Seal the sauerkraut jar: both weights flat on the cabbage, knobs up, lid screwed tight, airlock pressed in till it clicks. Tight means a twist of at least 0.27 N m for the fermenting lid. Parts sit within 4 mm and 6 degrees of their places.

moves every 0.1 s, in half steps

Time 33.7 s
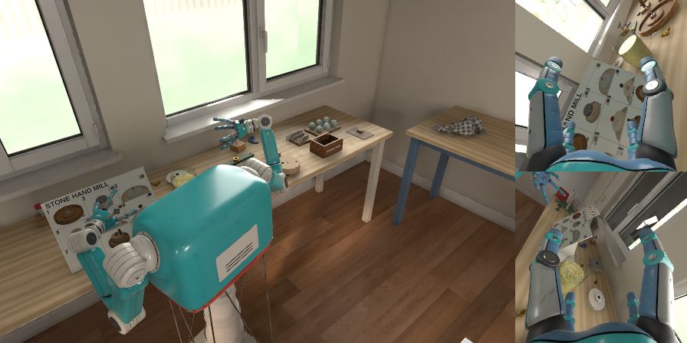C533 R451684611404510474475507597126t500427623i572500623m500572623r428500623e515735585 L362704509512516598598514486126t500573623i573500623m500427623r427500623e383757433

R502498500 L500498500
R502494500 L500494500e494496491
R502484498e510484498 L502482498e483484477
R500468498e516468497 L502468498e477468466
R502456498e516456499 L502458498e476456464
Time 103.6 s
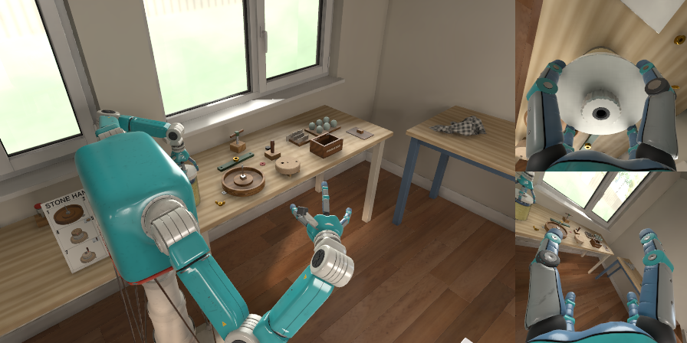C533 R538649432504510599600507495126t500427623i572500623m500572623r428500623e490697372 L404727600500600500408500460123t500568624i568500624m500431624r431500623e333659601

L498508500500538500500
L498508500500572500500
L498508500500590500500
L498508498500594502500
L500508498500594502500
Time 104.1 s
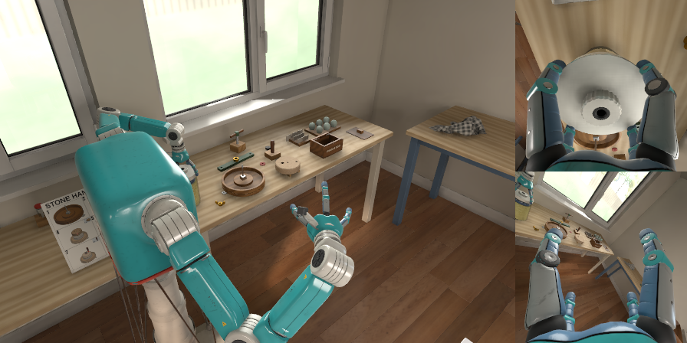C533 R538649432504510599600507495126t500427623i572500623m500572623r428500623e490697372 L404727600500600500402500520123t500568624i568500624m500431624r431500623e334656602

L500508498500594500500
L498508498500594500500
L500506498500594502500
L500506498500594502500
L500506498500594502500
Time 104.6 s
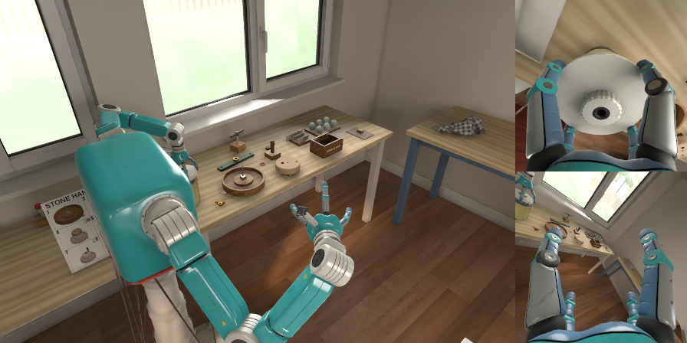C533 R538649432504510599600507495126t500427623i572500623m500572623r428500623e490697372 L404727601500600500460500592123t500568624i568500624m500432624r432500623e335653603

L500506498500594502500
L500506498500592500500
L498506498500588500500
L498504498502578502500i464501503m499536503r537501502
L500504498502564502500i464501503m499536503r537501502
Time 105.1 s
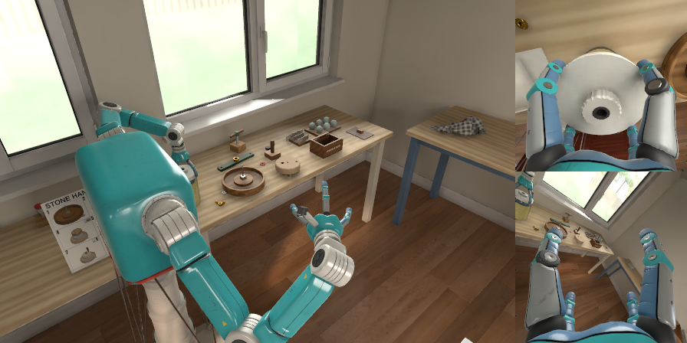C533 R538649432504510599600507495126t500427623i572500623m500572623r428500623e490697372 L404728601500600500536500593123t500568624i568500624m500432624r432500623e335651603

L498504498500548500500i464501503m499536503r537501502
L498504498500536500500i464502503m499536503r537502502
L498504498502524502500i464502503m499536503r537502502
L498504498502516500500i464502503m499536503r537502502
Li464502503m499536503r537502502
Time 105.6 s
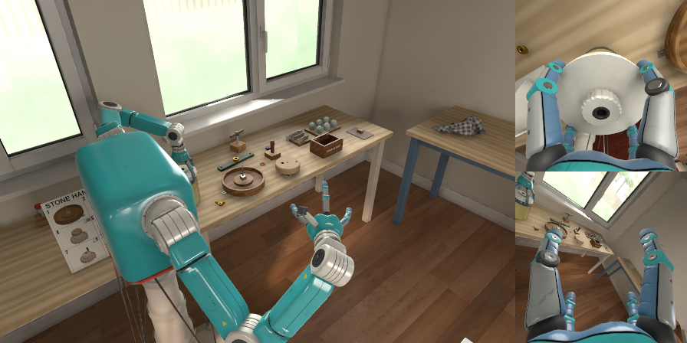C533 R538649432504510599600507495126t500427623i572500623m500572623r428500623e490697372 L404728601500600500556500583123t500568624i568500624m500432624r432500623e336650603

Li464502503m499536503r537502502
Li464502503m499536503r537502502
Li464502503m499536503r537502502
L498502498t500487503i480501504m499520504r521501504
L498500498t500499501i498500501m500502501r502500501
L498498498t500501500i501500500m500499500r499500500
L500496498t500502500i502500500m500498500r498500500
L500494498t500503500i503500500m500497500r497500500
L500492498t500507497i507500497m500493497r494500498
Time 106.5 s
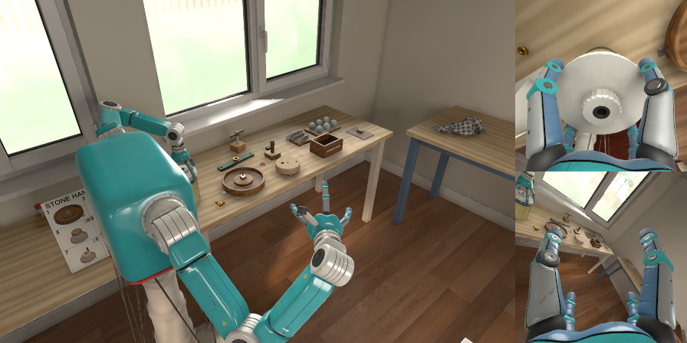C533 R538649432504510599600507495126t500427623i572500623m500572623r428500623e490697372 L404727600500600500557500582126t500572623i572500623m500428623r428500623e336650603

L500490498t500508496i508500497m500493497r493500497
L500486500t500506497i506500497m500495497
L500476500m500497498
L498462500
L498450509510498498500
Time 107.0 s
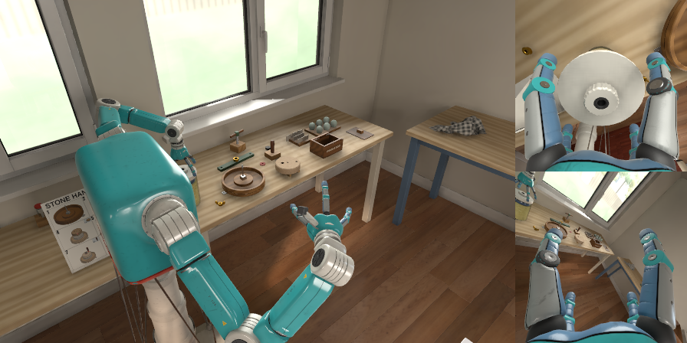C533 R538649432504510599600507495126t500427623i572500623m500572623r428500623e490697372 L404722600500600500557500582126t500580620i579500620m500421620r422500620e335646603

L495446524523496491500t500499500
L490448543534492485500
L484454562539488482500
L482458581539486482500
L480460600536482485500
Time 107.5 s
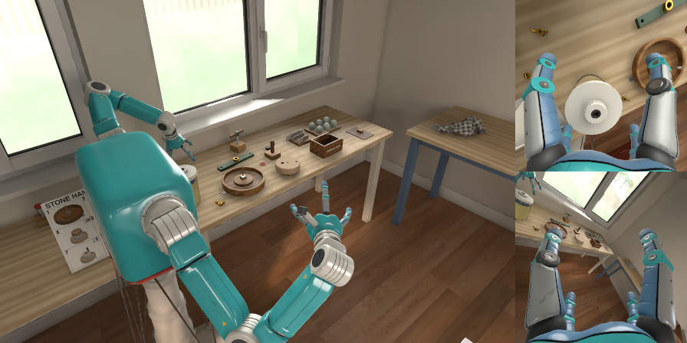C533 R538649432504510599600507495126t500427623i572500623m500572623r428500623e490697372 L401709615511595530548468582126t500579620i579500620m500421620r421500620e331625597

L479466608528482488500
L481476598521486492500
L485488577517490492500
L490500551511494496500
L493506526506496499500
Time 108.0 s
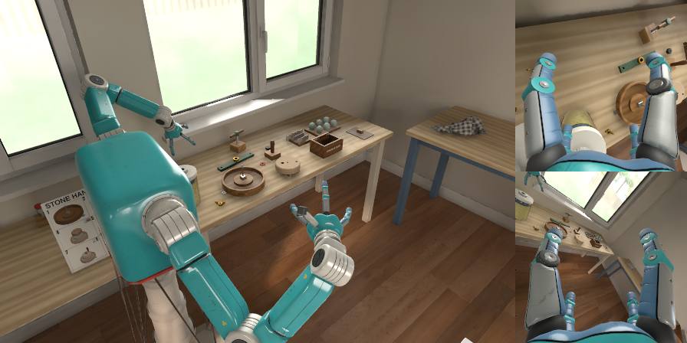C533 R538649432504510599600507495126t500427623i572500623m500572623r428500623e490697372 L398705638514586549535450579126t500579620i579500620m500421619r421500620e331620595

hold
hold
hold
L500498500
hold
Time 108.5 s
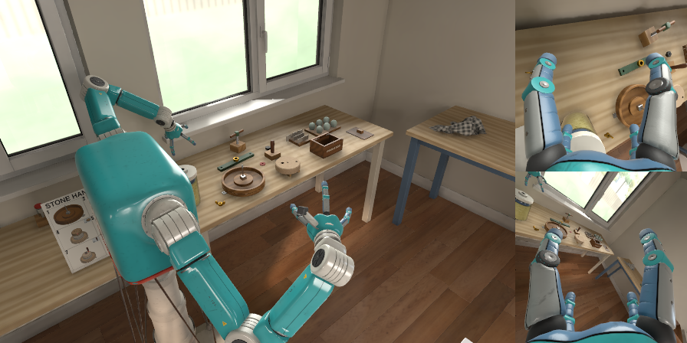C533 R538649432504510599600507495126t500427623i572500623m500572623r428500623e490697372 L397706640514586550534449579126t500579620i579500620m500421619r421500620e331621596

B497500506
B492500517
B487500531
R493496497 L491496496 B481500544
B476501555
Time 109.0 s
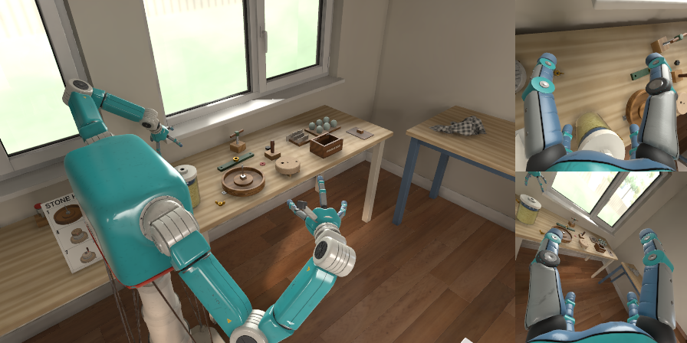C533 R536649439495510599600507504126t500427623i572500623m500572623r428500623e493697375 L377706634509586551527449581126t500579620i579500620m500421619r421500620e318621586

L496498499 B473501567
R500498502 B470502580
B468502588
B466502596
L498498498 B466503601
